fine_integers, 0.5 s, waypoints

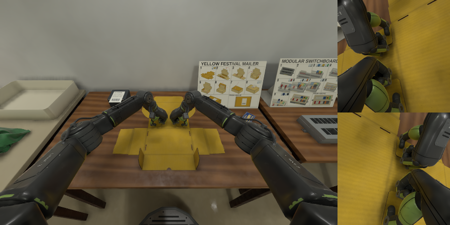R 576 -61 -1, -7 -23 -97, 30 92 -24, 7, tips 17 21 106, 21 42 63, 6 44 74, -10 40 67, -21 39 60. L 577 59 0, -8 23 -97, -31 92 24, 7, tips 17 -21 106, 21 -42 63, 6 -44 74, -10 -40 66, -21 -39 60. Base. Head 0 45. Camera 106 0 585, 71 0 -71, 0 -100 0
57609,-6068,-98,-4834,-30431,3712,697,1652,2095,10593,2073,4213,6334,647,4370,7437,-1004,3998,6659,-2137,3928,6003,57732,5915,-24,4951,-30359,-3702,690,1675,-2110,10627,2093,-4209,6306,587,-4391,7442,-997,-4021,6599,-2138,-3925,6009,0,0,0,-7,7848

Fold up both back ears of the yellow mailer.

57423,-8043,5740,-4841,-30449,3700,675,1717,2131,10612,2075,4214,6326,646,4355,7361,-1010,4002,6579,-2097,3886,5986,57549,7928,5926,4969,-30371,-3677,705,1672,-2117,10615,2096,-4216,6307,584,-4379,7367,-1068,-3984,6617,-2100,-3888,5986,-1,-8,-1,-9,7847
